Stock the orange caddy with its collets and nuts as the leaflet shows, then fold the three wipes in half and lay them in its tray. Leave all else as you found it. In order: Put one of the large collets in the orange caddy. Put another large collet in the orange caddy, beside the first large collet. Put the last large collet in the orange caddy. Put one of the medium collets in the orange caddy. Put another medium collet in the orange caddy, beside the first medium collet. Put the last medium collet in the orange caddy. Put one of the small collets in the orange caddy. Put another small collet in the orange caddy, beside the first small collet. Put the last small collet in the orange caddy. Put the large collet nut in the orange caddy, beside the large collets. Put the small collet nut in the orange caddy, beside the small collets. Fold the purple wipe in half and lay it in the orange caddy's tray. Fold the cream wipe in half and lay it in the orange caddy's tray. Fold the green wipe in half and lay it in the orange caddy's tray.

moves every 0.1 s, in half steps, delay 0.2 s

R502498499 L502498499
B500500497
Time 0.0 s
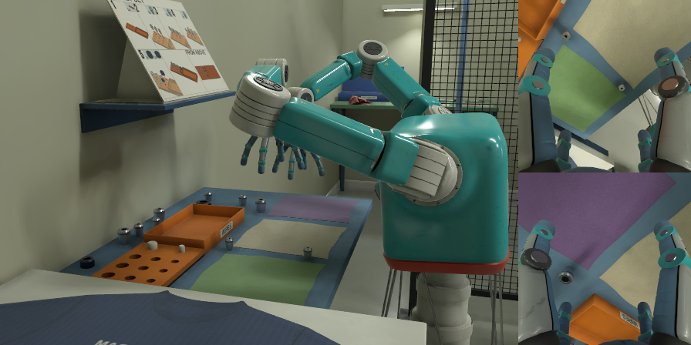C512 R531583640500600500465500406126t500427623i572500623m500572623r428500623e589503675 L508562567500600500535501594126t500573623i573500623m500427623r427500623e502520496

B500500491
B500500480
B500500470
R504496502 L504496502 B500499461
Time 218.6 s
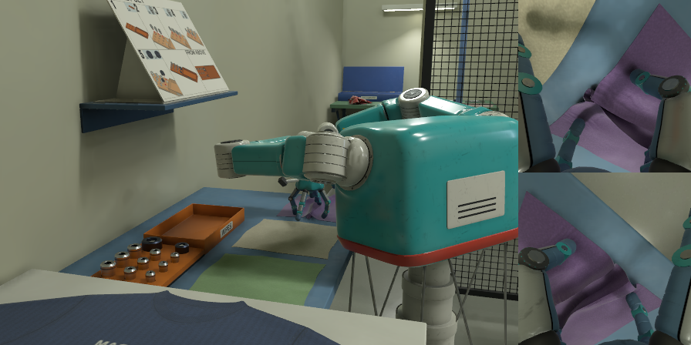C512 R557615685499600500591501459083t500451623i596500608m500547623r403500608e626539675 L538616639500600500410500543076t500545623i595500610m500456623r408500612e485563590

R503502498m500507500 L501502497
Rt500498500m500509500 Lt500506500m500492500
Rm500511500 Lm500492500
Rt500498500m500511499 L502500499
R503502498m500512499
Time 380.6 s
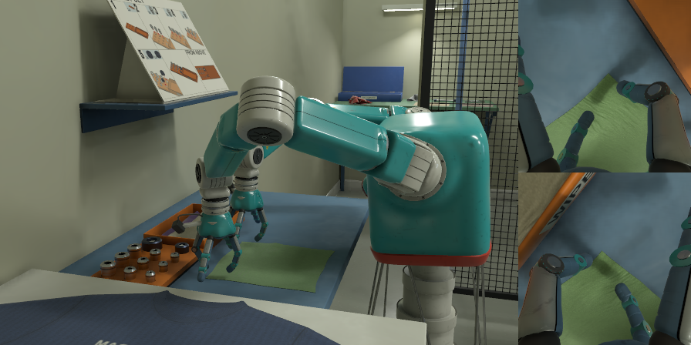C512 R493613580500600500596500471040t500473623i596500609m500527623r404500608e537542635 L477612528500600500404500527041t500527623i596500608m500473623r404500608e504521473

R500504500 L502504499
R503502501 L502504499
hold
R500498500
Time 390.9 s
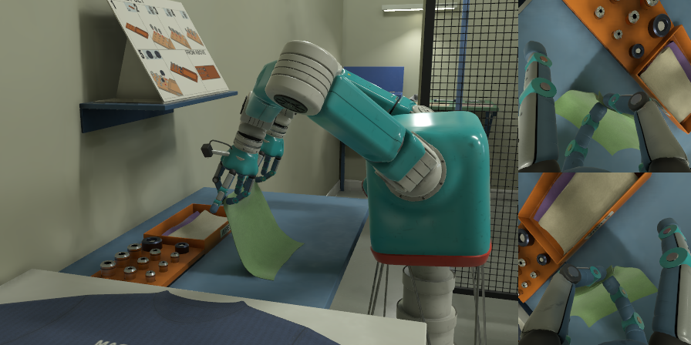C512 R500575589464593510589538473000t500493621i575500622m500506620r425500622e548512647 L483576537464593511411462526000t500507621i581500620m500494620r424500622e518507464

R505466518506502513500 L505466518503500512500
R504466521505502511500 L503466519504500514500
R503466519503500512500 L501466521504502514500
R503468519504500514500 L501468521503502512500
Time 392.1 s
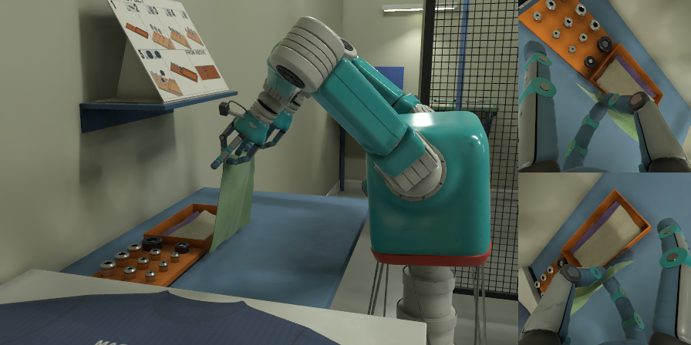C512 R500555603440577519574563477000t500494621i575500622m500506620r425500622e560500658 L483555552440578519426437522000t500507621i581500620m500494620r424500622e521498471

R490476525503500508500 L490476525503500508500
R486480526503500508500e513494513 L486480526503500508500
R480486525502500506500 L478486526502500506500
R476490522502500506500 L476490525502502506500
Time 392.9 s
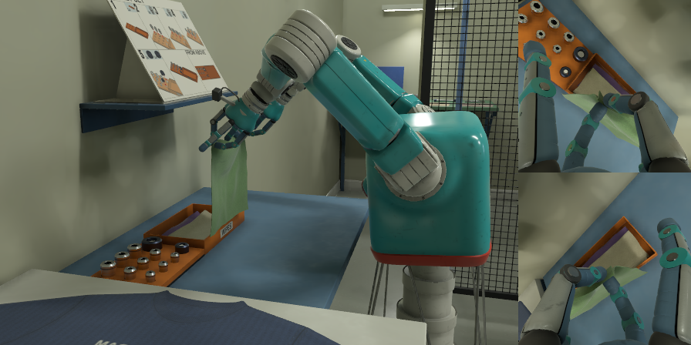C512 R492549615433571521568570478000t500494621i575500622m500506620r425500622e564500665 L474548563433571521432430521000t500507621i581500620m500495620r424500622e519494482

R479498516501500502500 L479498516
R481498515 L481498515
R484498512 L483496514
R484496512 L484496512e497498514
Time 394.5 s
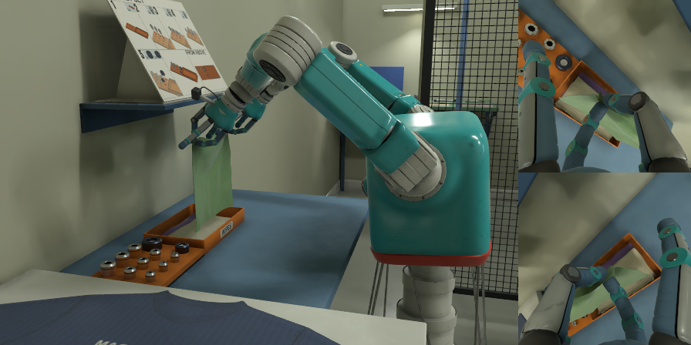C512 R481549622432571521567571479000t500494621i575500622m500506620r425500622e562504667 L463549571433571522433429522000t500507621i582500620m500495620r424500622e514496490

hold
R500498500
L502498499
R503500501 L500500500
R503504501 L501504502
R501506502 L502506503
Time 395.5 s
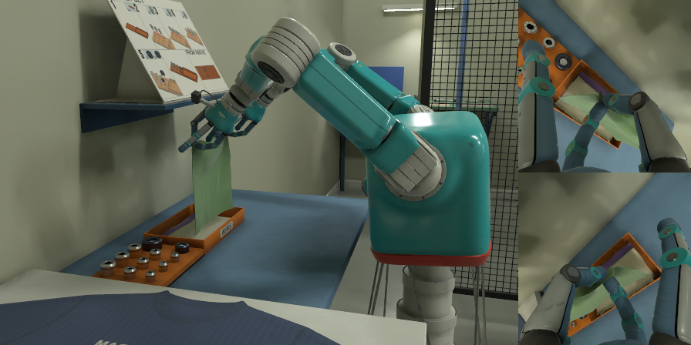C512 R481551623432570521567571479000t500494621i575500622m500506620r425500622e561504668 L463551572433571522433429522000t500507621i582500619m500495620r424500622e514497491

R498518504 L499520506
R495518503 L496520505
R493520504 L490518504
R489518505 L488516503
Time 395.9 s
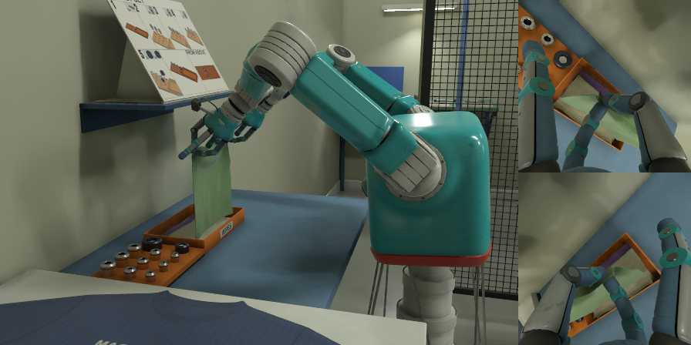C512 R480556624432571521567571479000t500494621i575500622m500506620r425500622e561506669 L462556573433571522433429522000t500507621i582500619m500495620r424500622e512499493

R486516504 L488516503e493504512
R486514504 L486514504
R487514506 L486514504
R486516504 L486516504
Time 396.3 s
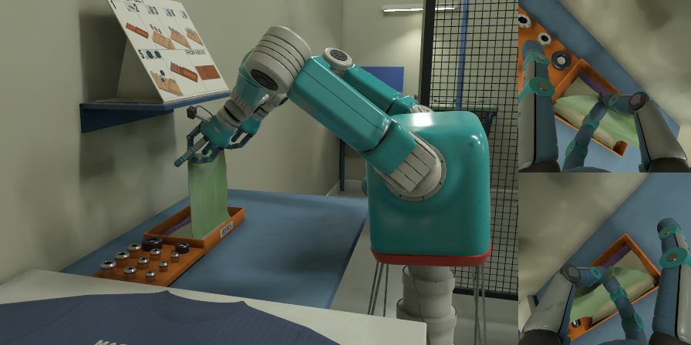C512 R477560625432571521567571478000t500494621i575500622m500506620r425500622e559508668 L459560574433571522433429522000t500507621i582500619m500495620r424500622e510500495

R486514504 L486514504
R486512504 L486514504
R486514504 L486514504
R486516504 L486514504
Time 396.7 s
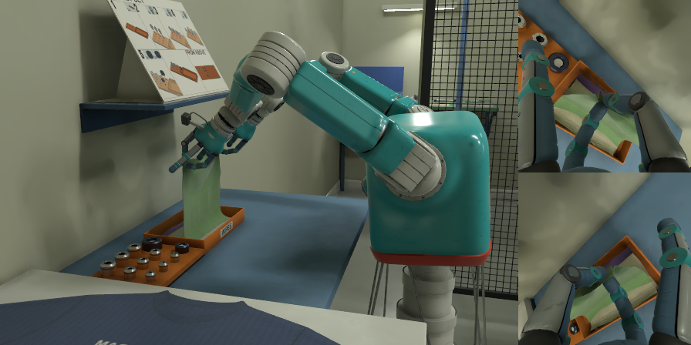C512 R474564626433571521567571478000t500494621i575500622m500506620r425500622e557511668 L456564575433571522433429522000t500507621i582500619m500495620r424500622e508502497

R486514504 L486514504
R486512504 L486514504
R486514504 L486514504
R485516507 L486514504
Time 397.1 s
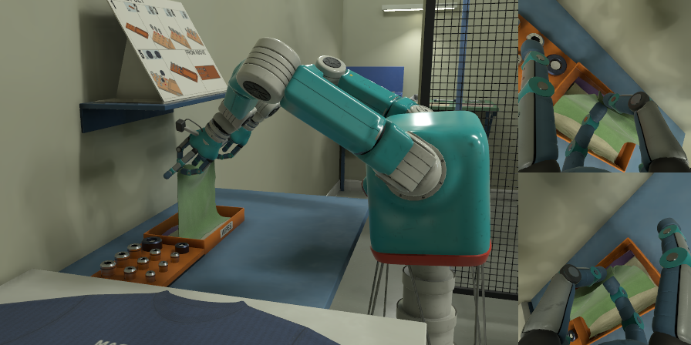C512 R470568627432571521567571478000t500494621i575500622m500506620r425500622e555514668 L452568576433571522433429522000t500507621i583500619m500495620r424500622e506505499

R487514506 L486514504
R486514504 L486514504
R486514504 L486516504
R484514505 L484514505
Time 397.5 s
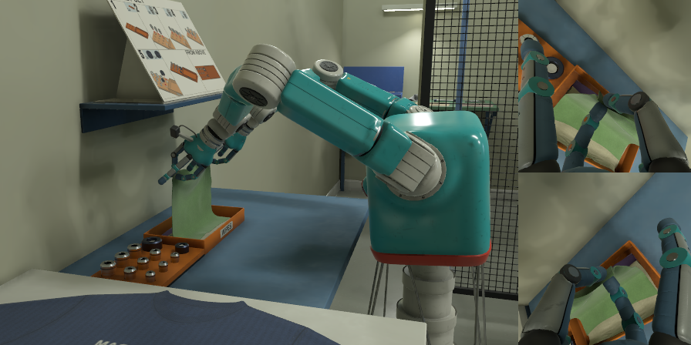C512 R467572629432571521567571478000t500494621i575500622m500506620r425500622e553517667 L449571577433571522433429522000t500507621i583500619m500495620r424500622e504507501

R486514504 L484514505
R486514504 L486514504e496508512
R486514504 L486514504
R487514506 L487512506
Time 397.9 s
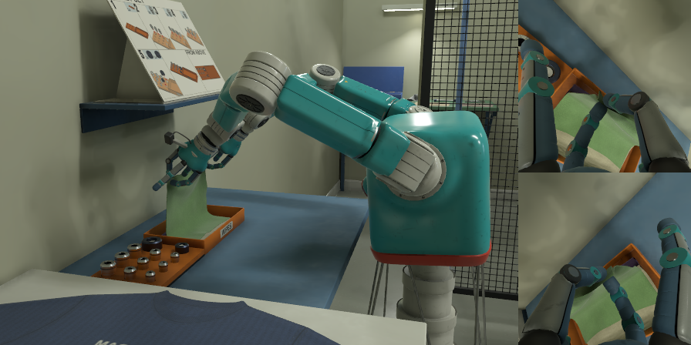C512 R463576630433571521567571478000t500494621i575500622m500506620r425500622e551520666 L445576578433571522433429522000t500507621i583500619m500495620r424500622e502511503

R487514506 L486514504
R486514504 L486514504
R486514504 L486516504
R486514504 L486514504
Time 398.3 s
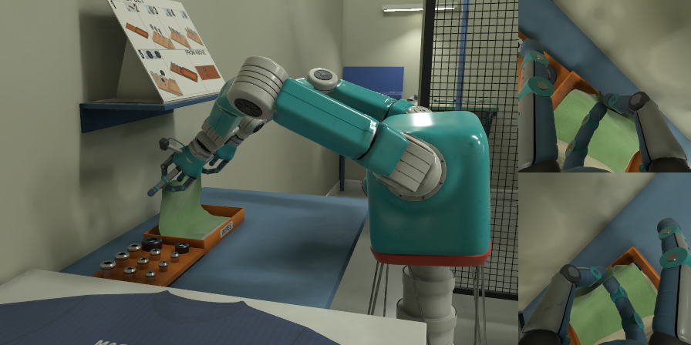C512 R460579631433571521567571478000t500494621i575500622m500506620r425500622e549523666 L441579580433571522433429522000t500507621i583500619m500495620r424500622e501513505

R486514504e491510489 L486514504
R486512504 L486512504
R488510503 L488510503
R490510504 L492508503
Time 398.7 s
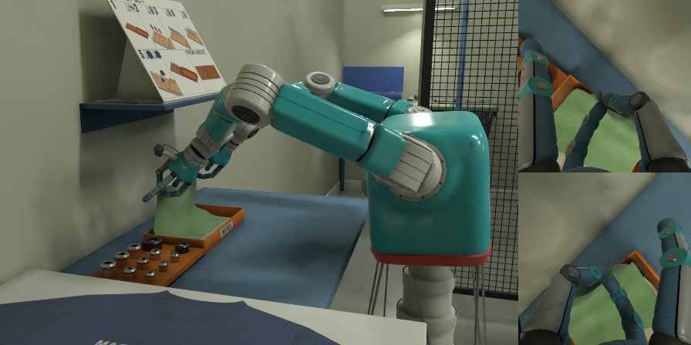C512 R456583632433571521567571478000t500494621i575500622m500506620r425500622e547526664 L438583581433571522433429522000t500507621i583500619m500495620r424500622e500516507

R494506502 L495506503
R497504502 L494504502
R498502501
L500500500
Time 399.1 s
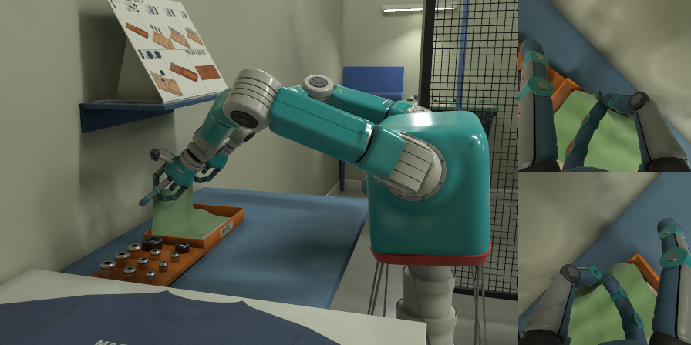C512 R454586633432571521567571478000t500494621i575500622m500506620r425500622e546528663 L435586581433571522433429522000t500507621i583500619m500495620r424500622e498519509

R500498500
hold
hold
R502496499
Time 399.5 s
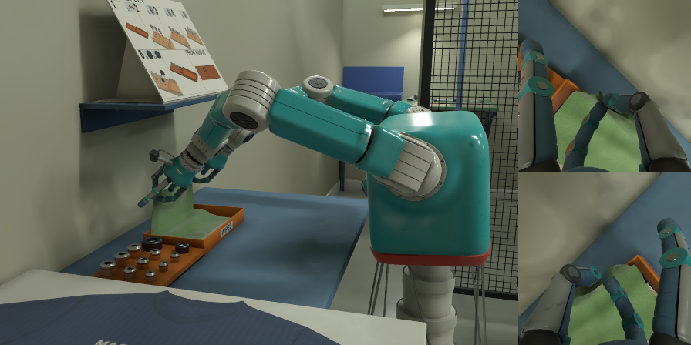C512 R453586633432571521567571478000t500494621i575500622m500506620r425500622e546529663 L435586582433571522433429522000t500507621i583500619m500495620r424500622e498519509

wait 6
R504498500 L502498499
R506500498 L504500500
R506502498 L508502497
R508502497 L510504496
R510504496 L508504497
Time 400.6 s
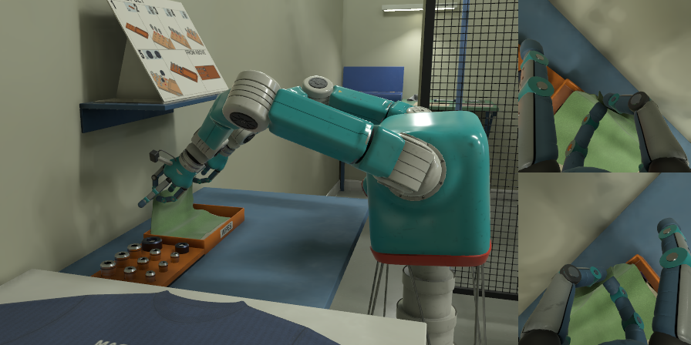C512 R454586633432571521567571478000t500494621i575500622m500506620r425500622e546529663 L435586582433571522433429522000t500507621i583500619m500495620r424500622e498519509

R510504496 L508504497
R508504497499500498500 L510504496501500497500
R510504496498500497500 L510504496500500496500
R510504496498502497500 L511504498
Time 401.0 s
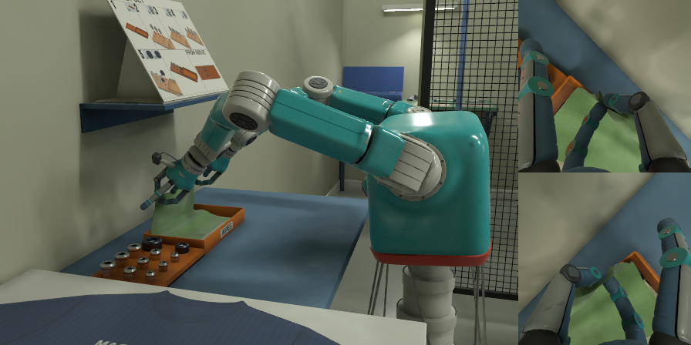C512 R455588632432571521567571478000t500494621i575500622m500506620r425500622e546529663 L437588581433571522433429522000t500507621i583500619m500495620r424500622e498520509

R509504499500502496500 L511504498498500497500
R508504497500500496500 L508504497498500497500
R510504496498500497500 L508504497498500497500
R510506496497500495500 L510506496498502494500
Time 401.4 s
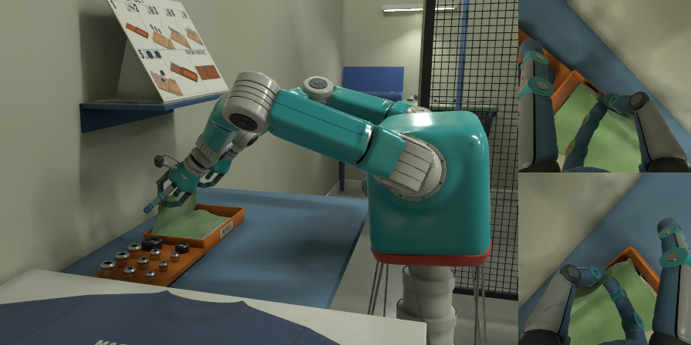C512 R457590632435573521569569477000t500494621i575500622m500506620r425500622e546529664 L439590580435573521431431523000t500507621i583500619m500495620r424500622e498520508

R508506497498500494500 L510504496498502494500
R508504497498500494500 L508504497498500494500
R510504496498502494500 L509504499497500495500
R511504498497502495500 L509504499497502495500e503494505
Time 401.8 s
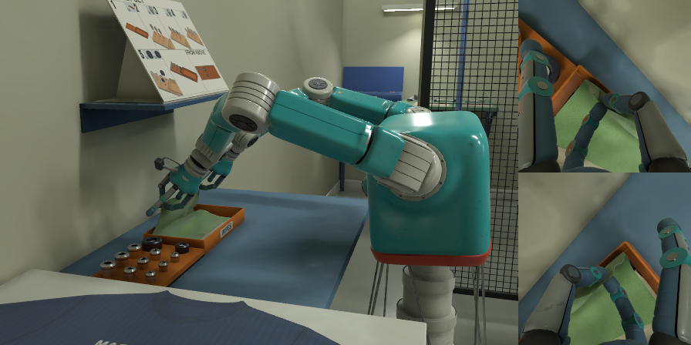C512 R458592631437575520572566476000t500494621i575500622m500506620r425500622e546530664 L440591580438576521428434524000t500507621i583500619m500494620r424500622e498520508

R510506496496500493500 L508504497497502492500e502496503
R508504497497500492500 L508504497497500492500
R508504497497502492500 L510506496497500492500
R508506497497502492500 L510506496497500492500
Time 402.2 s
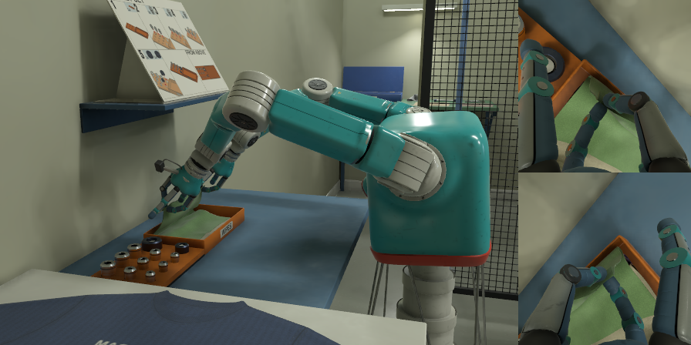C512 R460593631441579518574562474000t500494621i575500622m500506620r425500622e546530664 L442593579442579520426439526000t500507621i583500619m500494620r424500622e498520509

R509506499497500492500 L508504497497500492500
R508504497497500492500 L508504497496502493500
R508504497497502492500 L508504497496502493500
R510504496497502492500 L508504497497502492500
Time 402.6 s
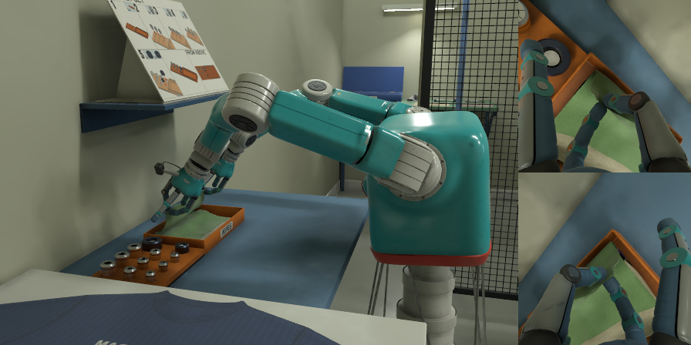C512 R462595630447583517578556472000t500494621i575500622m500506620r425500622e545532664 L444595579447583518422444528000t500507621i583500619m500494620r424500622e498521509

R508504497497500492500 L508506497496502490500
R508504497496500490500 L508506497496500490500
R508506497496502490500 L509506499497500492500
R508506497496502493500 L508504497497502492500
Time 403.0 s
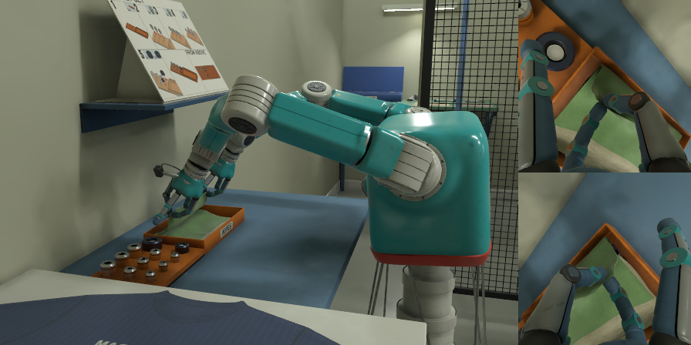C512 R463597630452586516581551471000t500494621i575500622m500506620r425500622e545532663 L445597578452586516419449530000t500507621i583500619m500494620r424500622e497522509

R508506497496502493500 L510504496497502492500
R509504499497502492500 L510504496497500492500
R508504497497500492500 L508504497497500492500
R510504496497500492500 L508506497497502492500
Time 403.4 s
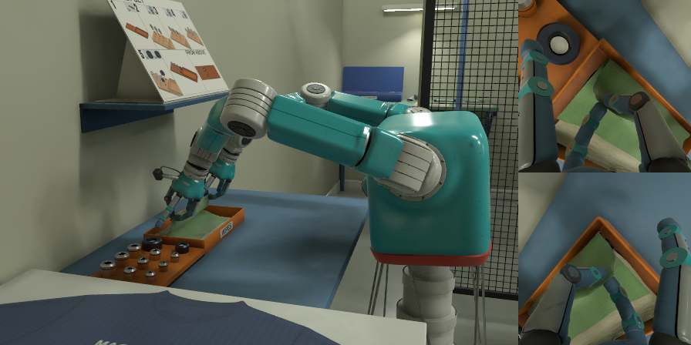C512 R465599629457589514583545468000t500494621i575500622m500506620r425500622e545534663 L447599578458589515416455532000t500507621i583500619m500494620r424500622e497523509

R510506496497500492500 L508506497496502493500
R508506497497502492500 L508506497496500493500
R508506497497502492500 L508504497497500492500
R508504497496500493500 L508504497497502492500
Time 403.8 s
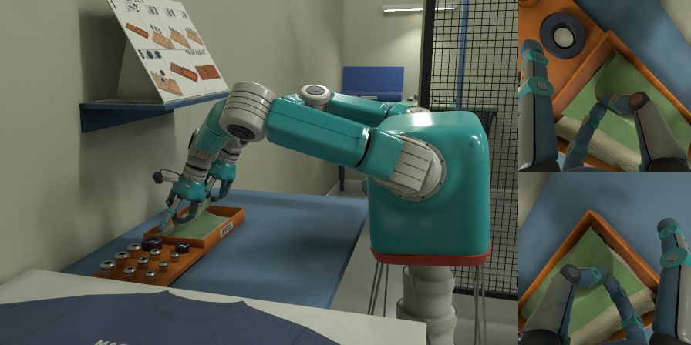C512 R466601629463592512586539467000t500494621i575500622m500506620r425500622e544535663 L448601577463592512414461533000t500507621i583500619m500494620r424500622e496525510

R508504497497500495500 L508504497498502494500
R509504499498500494500 L509506499498500494500
R510506496498500494500 L510506496497500495500
R508506497497502495500 L508506497497502495500
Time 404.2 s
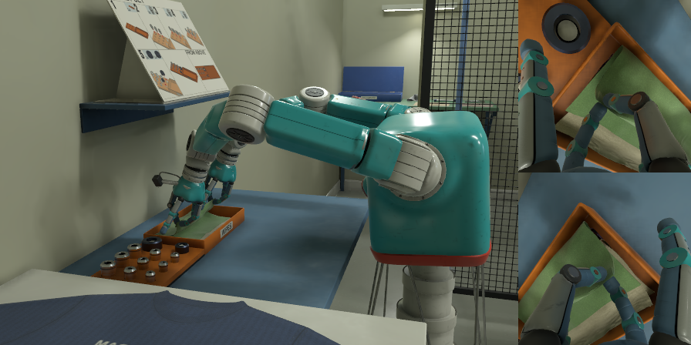C512 R468602628468594510588534465000t500494621i575500622m500506620r425500622e544536663 L450602577468594511412467535000t500507621i583500619m500494620r424500622e496526510

R508506497497502495500 L508506497498502494500m500513492
R508506497498500494500 L508506497498500494500
R506504498500500496500 L508504497497500495500
R506502498498500497500 L506502498498500497500
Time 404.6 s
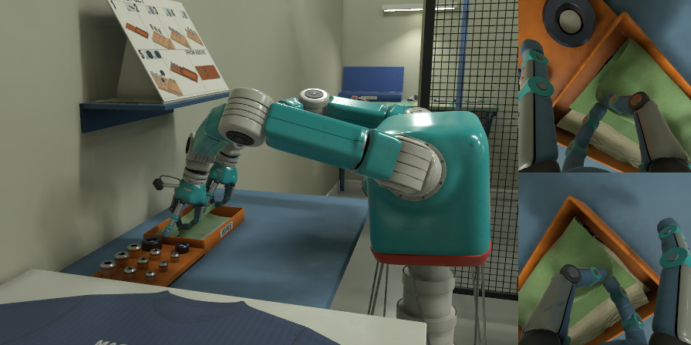C512 R470605628473596508589528464000t500494621i575500622m500506620r425500622e543538662 L452605576473596509411472536000t500507621i583500619m500494620r424500622e495528511

R506502498 L504502500
L503500498
hold
hold
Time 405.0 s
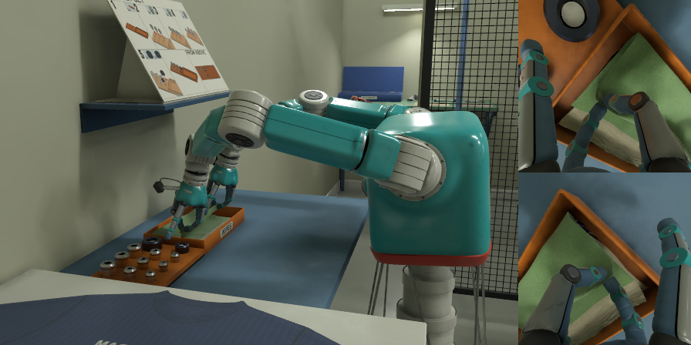C512 R471606627475597507590526464000t500494621i575500622m500506620r425500622e543539662 L453606576475597508410474536000t500507621i583500619m500494620r424500622e495528511

hold
R502498499
R504498500 L503498498
R506498498 L506498498m500512492
R508496497t500504497i505500497m500493495r495500497 L508496497t500495497i504500497m500507496r495500497
R510496496t500495501i512500494m500504500r488500494 L510496496t500504500i507500495m500496501r488500493
